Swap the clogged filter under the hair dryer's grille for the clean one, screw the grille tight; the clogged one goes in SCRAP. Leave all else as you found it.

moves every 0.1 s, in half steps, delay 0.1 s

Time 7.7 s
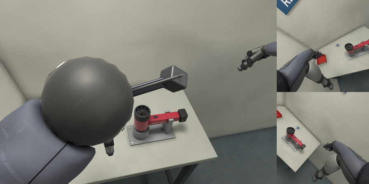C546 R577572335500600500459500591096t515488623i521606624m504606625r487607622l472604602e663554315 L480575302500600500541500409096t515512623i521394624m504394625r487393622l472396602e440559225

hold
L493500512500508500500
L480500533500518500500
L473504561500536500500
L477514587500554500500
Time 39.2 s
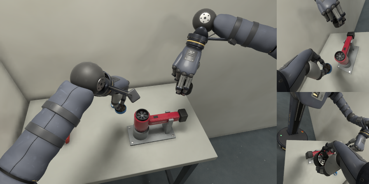C546 R542608365500600500453500412050t515514624i524579625m506580625r490543556l478541551e619565352 L482613346500600500461500408002t515467624i518445625m506456563r490458556l478459551e441583253

L389526496500476500500t503484495e479502462
L389530496500474500500
L391534495500474500500
L391536495500476500500
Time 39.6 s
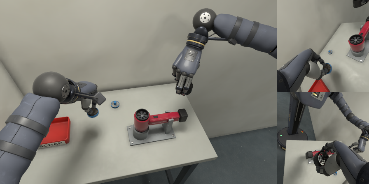C546 R542608365500600500453500412050t515514624i524579625m506580625r490543556l478541551e619565352 L456619345501600500482500402002t516467624i518445625m506455563r490457556l478459551e436585244

L393540497501476502500
L395544496499474502500
L397546495498476501500
L401550496500478500500e502508499
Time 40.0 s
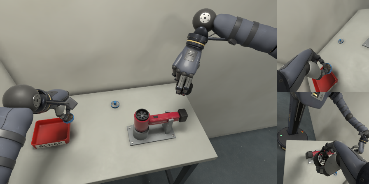C546 R542608365500600500453500412050t515514624i524579625m506580625r490543556l478541551e619565352 L432628344501600499500499400002t516467624i518445625m506455563r490457556l478459551e436588242

L414554497501480502500
L439548498501486502500t504484495
L466540499501492502500
L487522499
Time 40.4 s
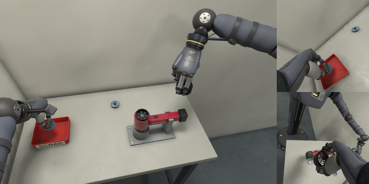C546 R542608365500600500453500412050t515514624i524579625m506580625r490543556l478541551e619565352 L416639344501600499512499401002t516467624i518445625m506455563r490457556l478459551e437591243

L498508499
hold
R500500500
L501502502
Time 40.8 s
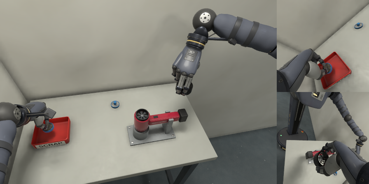C546 R542608365500600500453500412050t515514624i524579625m506580625r490543556l478541551e619565352 L415641343500600500513500401002t517467624i518445625m506455563r490457556l478459551e437591243

L501520504
L502540506502500499500
L501550504
L500550500
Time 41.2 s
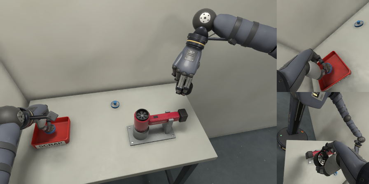C546 R542608365500600500453500412050t515514624i524579625m506580625r490543556l478541551e619565352 L416647344500600500513500401002t517467624i518445625m506455563r490457556l478459551e438593244

L499538498
Rt503526494i498488498m501486496 L502524499
L502510501
L500504500
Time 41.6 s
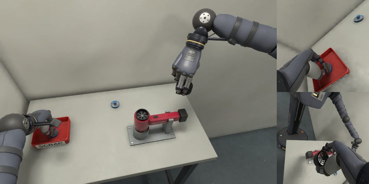C546 R542608365500600500453500412050t516514624i523579625m506579625r490543556l478541551e619565352 L416654344500600500513500401002t517467624i518445625m506455563r490457556l478459551e440597245

Rt501528494
hold
Lt501488496i501511496
Lt500496499i500504499
L500500500500502500500t500501500i500499500
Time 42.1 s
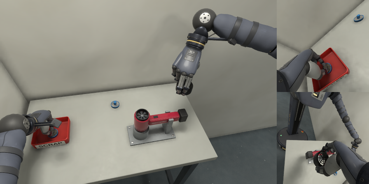C546 R542608365500600500453500412050t517514624i523579625m507579625r490543556l478541551e619565352 L416654344500600501513500401002t517468624i518445625m506455563r490457556l478459551e440597245

Rt501527495i499488499 L500500500500500500500t500502500i500498500
L502496499t500503500i500497500
L502472499t501504500i500496500
Rt500526495m500487497 L505448503t500505500i499492500m500501505r500501502l500500503
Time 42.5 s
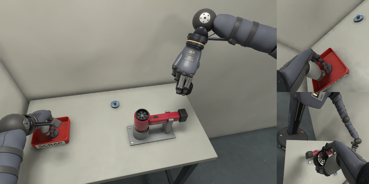C546 R542608365500600500453500412050t517514624i524579625m507579625r490543556l478541551e619565352 L416653344500600500513500401007t517470624i518442625m506455563r490457556l478459551e440597245

L526436520t499502500m500501504r500502506l500501503
L554442539500498500500t498500500i498495500m500500506r500500505l501502506e505470524
L581462558m500500503r500501503l500501503e518478543
Rt501525496i499489499 L596484569498498501500r500500502e533488557
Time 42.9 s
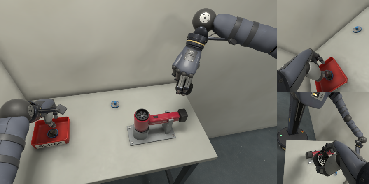C546 R542608365500600500453500412050t516514624i524579626m507579625r490543556l478541551e618565352 L423641350500600501514501401013t516473624i516434625m506456568r490459561l479460555e439592246

L601498572498498501500m500500502r500500502l500500502e543496565
L601500572500496500500m500500502r500500502e548492568
L601502572m500500502r500500502e557496569
Rt501524495i498490498m499488497 L599504572500498500500m500500502r500500502l500500502e568494572
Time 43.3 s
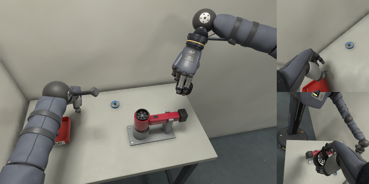C546 R542608365500600500453500412051t516514625i524579626m507579625r490543556l478541551e618565352 L448641367500600500516500401013t515473624i516434625m506457571r490459564l478460558e451590263

L598506570500498500500m500500502r500500502e578498570
Rt501525495 L591508566501496502500m500500502r500501501l501500501e582496564
Rt502528494i499488498m500486496 L574512550m500500502r500501501e572496550
Rt502529493i499487498m500485496 L549510534l501501500e553494535
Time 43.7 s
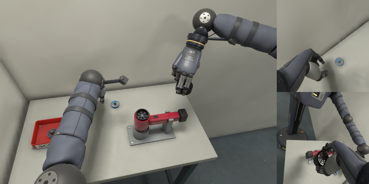C546 R542608365500600500453500412050t516514625i523579625m506579625r490543556l478541551e618565352 L467642381500600499518499402012t515473624i516434625m506457573r490460566l479460559e468589277

Rt502530493 L523506516e528496517
Le507498504
hold
Rt501528494m500486496
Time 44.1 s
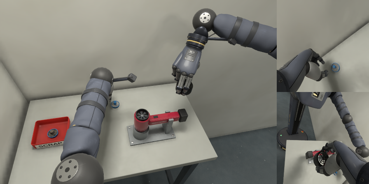C546 R542608365500600500453500412050t516514624i523579625m506579625r490543556l478541551e618565352 L469643383500600500518500402012t515473624i516434625m506457574r490460566l479461559e471588280

Rt501526495i499488499 L502502501
L514516504
Rt501525495i499489499m500487497 L524530506
Rt501524495 L524542506
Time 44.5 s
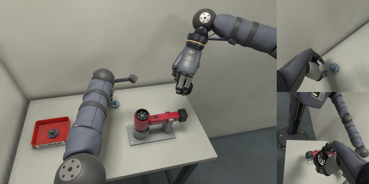C546 R542608365500600500453500412050t516514625i524579626m506580625r490543556l478541551e618565352 L472647384500600500518500402012t515473624i516434625m506457574r490460566l479461559e474590280

Rm500488497 L518546505502500499500
L509538502
Rm500487497 L504526499
L500512500
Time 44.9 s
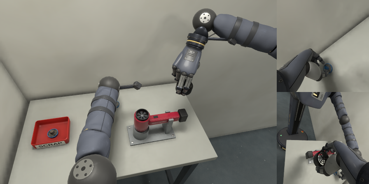C546 R542608365500600500453500412050t516514624i524579626m506580625r490543556l478541551e619565352 L475654385500600501518501402012t515473624i516434625m506457574r490460566l479461559e478594281

Rt501525495
hold
hold
Lt500495500i500504500
hold
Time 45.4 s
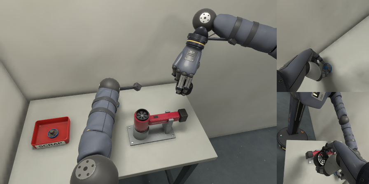C546 R542608365500600500453500412050t516514624i524579626m506580625r490543556l478541551e619565352 L475655385500600501518501402012t515473624i516434625m506457574r490460566l479461559e478594281

Lt500495500i500505500
Lt500495500i500505500
Lt499495500i500505500
Lt500498499i500502499
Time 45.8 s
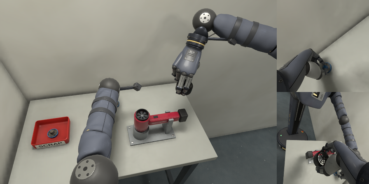C546 R542608365500600500453500412050t516514624i524579626m506580625r490543556l478541551e619565352 L475655385500600501518501402003t515466625i516440626m506457574r490460566l479461559e478594281

Lt500492497i501508497m500500499r500500498l500499499
Lt501486495i502514495m500500497r500500497l500500497
Lt502484494i503516494
Lm500500497r500500497l501500497
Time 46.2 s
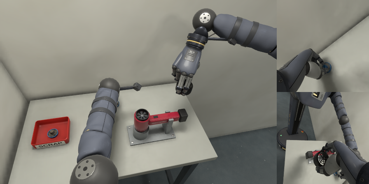C546 R542608365500600500453500412050t516514624i524579626m506580625r490543556l478541551e619565352 L475655385500600501518501402000t515465624i516442625m506457572r490460564l479461557e478594281

Lm500500497r500500497
Lm500500497l501499498
Lt502485495m500500497r500500497l500500498
hold
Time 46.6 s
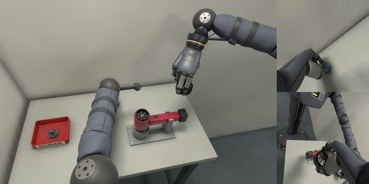C546 R542608365500600500453500412050t516514624i524579626m506580625r490543556l478541551e619565352 L475655385500600501518501402000t515464624i517442625m506456568r490460560l479460554e478594281

Lm500500497r500499497l500500498
L500490500
L500470500m500500497l500499498
Rt500525495 L503444495500502500500m500499498r499499498
L507418488
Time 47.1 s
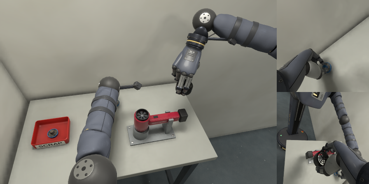C546 R542608365500600500453500412050t516514624i524579626m506580625r490543556l478541551e619565352 L475651385500600500518500402000t515464624i517442625m506456564r490459558l479460552e475592281

L518402476499504498500e445458482
L530400460498506499500m500499499r500498499l500499499e440456471
L543408445498506501500e439458467
L550416434500506500500e443462466
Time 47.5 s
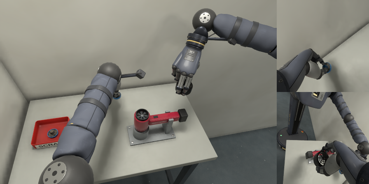C546 R542608365500600500453500412050t515514624i524579626m506580625r490543556l478541551e619565352 L480631378500600500515500401001t515464624i517442625m506455563r490458556l478459551e462583275

L554424427498506499500
L560432423498506499500
L565442420498506499500
L568452415498508499500
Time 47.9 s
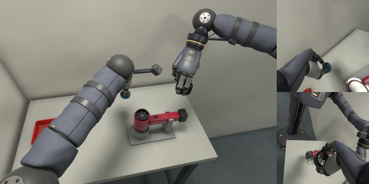C546 R542608365500600500453500412050t515514624i524579626m506580625r490543556l478541551e618565352 L492615363500600501511501401001t515464624i517442625m506455563r490457556l478459550e453577268

L561476421e480488481
L549510437498504501500e486498485
L532532460
L516538483498502499500
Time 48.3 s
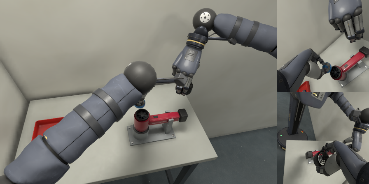C546 R542608365500600500453500412050t515514624i524579626m506580625r490543556l478541551e619565352 L503613348499600500507500400001t515464624i517442625m506455563r490457556l478459550e450577265

L503526497
L499514498
Lt503485495
hold
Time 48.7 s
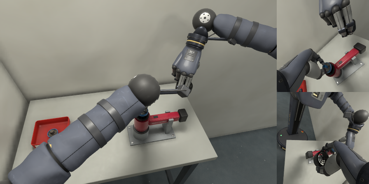C546 R542608365500600500453500412050t515514624i524579626m506580625r490543556l478541551e618565352 L504617346500600500507500400001t515464624i517442625m506455563r490457556l478459550e449579264

hold
L501502502
L501506502
L502510499
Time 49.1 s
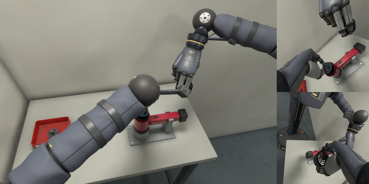C546 R542608365500600500453500412050t515514624i524579626m506580625r490543556l478541551e618565352 L504618347500600499507499400001t516464624i517442625m506455563r490457556l478459550e450579264

L502512499
L500510500
L500510500
L500512500
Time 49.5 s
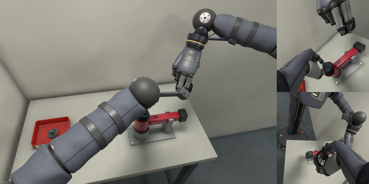C546 R542608365500600500453500412050t515514624i524579626m506580625r490543556l478541551e618565352 L504620347500600500507499400001t516465624i517443625m506455563r490457556l478459550e450580264

L500500500
hold
hold
hold
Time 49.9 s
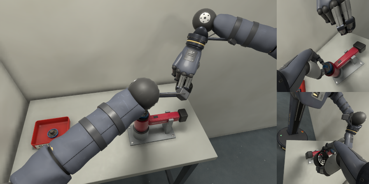C546 R542608365500600500453500412050t515514624i524579626m506580625r490543556l478541551e618565352 L504620347500600499507499400001t516465624i517443625m506455563r490457556l478459550e450580264

hold
hold
Rt502525495
hold
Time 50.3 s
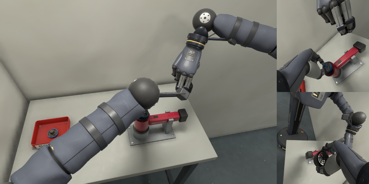C546 R542608365500600500453500412050t515514624i524579626m506580625r490543556l478541551e619565352 L504620347500600499507499400001t516465624i517443625m506455563r490457556l478459550e450580264

L501502502
hold
L500502500
L499498498
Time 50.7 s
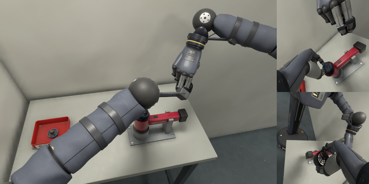C546 R542608365500600500453500412050t515514624i524579626m506580625r490543556l478541551e619565352 L504620347500600500507500400001t516465624i517443625m506455563r490457556l478459550e450580264

L500500500
L502498501
L502496501
L502500501
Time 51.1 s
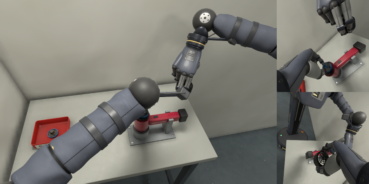C546 R542608365500600500453500412050t515514624i524579626m506580625r490543556l478541551e619565352 L505619347500600499507499400001t517465624i517443625m507455563r490457556l478459550e450580264

L500502500
L499504498
hold
L499504498
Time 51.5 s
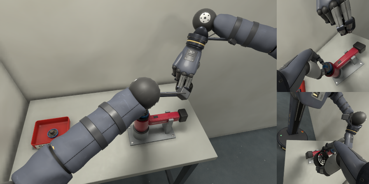C546 R542608365500600500453500412050t515514624i524579626m506580625r490543556l478541551e619565352 L505620347500600500507500400001t517465624i517443625m506455563r490457556l478459550e450580264

hold
L500502500
L499500498
L501500496
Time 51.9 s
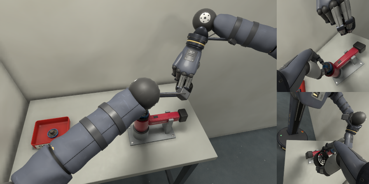C546 R542608365500600500453500412050t515514624i524579626m506580625r490543556l478541551e618565352 L504620347500600500507500400001t517465624i517443625m506455563r490457556l478459550e450580264

L499498496
L496496499
L496498501
L498502501
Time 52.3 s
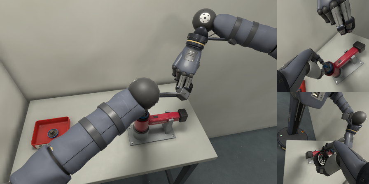C546 R542608365500600500453500412050t515514624i524579626m506580625r490543556l478541551e618565352 L504619346500600499506499400001t517465624i517443625m507455563r490457556l478459550e449580264

L500504500
L500504500
L500504500
Lt502483494i502513495
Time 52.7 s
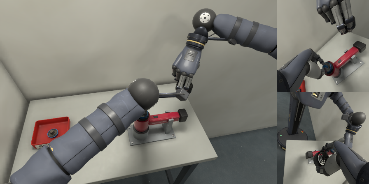C546 R542608365500600500453500412050t515514624i524579626m506580625r490543556l478541551e618565352 L504620346500600499506499400001t517465624i517443625m507455563r490457556l478459550e449581264

L500504500
hold
L499504498
L501504498
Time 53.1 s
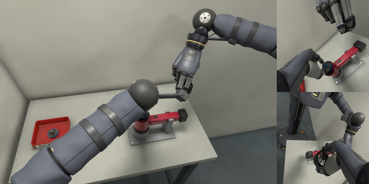C546 R542608365500600500453500412050t515514624i524579626m506580625r490543556l478541551e618565352 L504621346500600499506499400001t517464624i517442625m506455563r490457556l478459550e449581264

hold
L500504500
hold
L500504500
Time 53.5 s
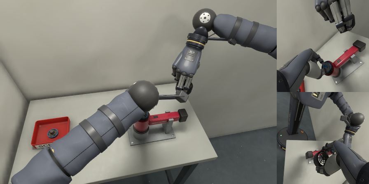C546 R542608365500600500453500412050t515514624i524579626m506580625r490543556l478541551e618565352 L504622346500600499506499400001t517464624i517442625m506455563r490457556l478459550e449582264

L500504500
hold
L500506500
hold
L500506500
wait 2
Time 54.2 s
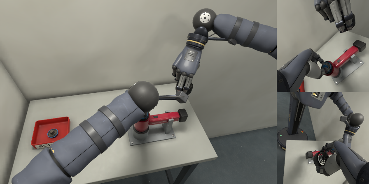C546 R542608365500600500453500412050t515514624i524579626m506580625r490543556l478541551e618565352 L504622346500600500506500400001t517464624i517442625m506455563r490457556l478459550e449582264

hold
L500500500
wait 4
Lt501487496i501511496
L500502500500502500500t500495499i500504499
Lt500501500i500499500
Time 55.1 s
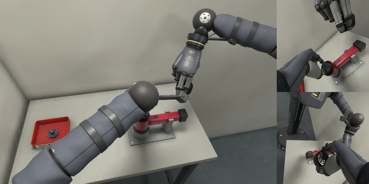C546 R542608365500600500453500412050t515514624i524579626m506580625r490543556l478541551e619565352 L504622346500600499506499400001t517464624i517442625m506455563r490457556l478459550e449582264

R498500499 L498496501500498500500t500502500i500498500
R485500492500496500500 L498478501500498500500t500503500i500497500
R469500484500488500500 L494454502t500504500i500496500
R449500473500478500500 L468438505500502500500t500505500i500495500m500500503r500501502l500500503
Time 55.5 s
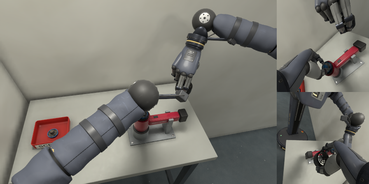C546 R540608364500600500455500411050t515514624i524579626m506580625r490543556l478541551e615565352 L504619347500600500506500400006t516467624i516439625m507455563r490457556l478459550e449580264

R433502467500470500500 L438432509500504500500t499504500i499496500m500502507r500502506l500501503
R423504461500464500500e409494502 L416434511500506500500t499503500m500500506r500501505l501502506
R418506460500462500500 L406440514502508499500i499499500m500499504r500503504l500501503
R420508460500460500500 L402448515502506499500m500499503r500502504l501502503
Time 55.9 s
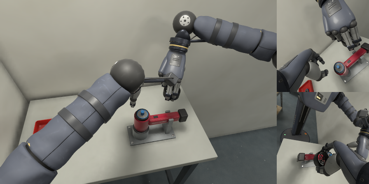C546 R526609357500600499477500403050t515514624i524579626m506580625r490543556l478541551e597564353 L490605349500600500503500400012t516472624i516434625m507456569r490459561l478460555e445574259

R422512459500460500500 L400452515500506500500l501501503
R427518462502462499500e398504477 L400454515500506500500e484476481
R435524466502466499500e411508473 L400454515500506500500m500500502r500499502
R456530477501478502500e441512481 L402458513501506502500l500500501
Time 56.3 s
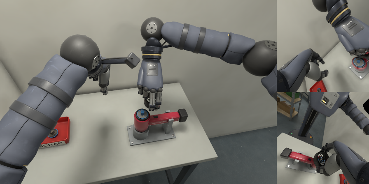C546 R510612349501600500505500400050t515514624i524579626m506580625r490543556l478541551e575566348 L469595352501600500498500400013t515473624i515434625m507455571r490461564l479461558e442569255

R480534489501488502500 L410464513501506502500
R498532499 L431470513m500501501
R502524499 L455480508500502500500
R500512500 L476490505
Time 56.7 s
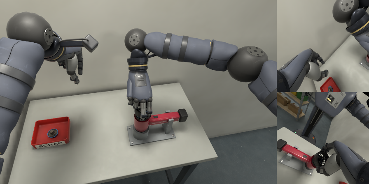C546 R505618347500600500514500401050t515514624i524579626m506580625r490543556l478541551e572569347 L453588354500600500495500400013t515473624i515434625m507455573r490460566l479461559e443567256

L492496500m499501501
hold
R502500499 Lm500500501
hold
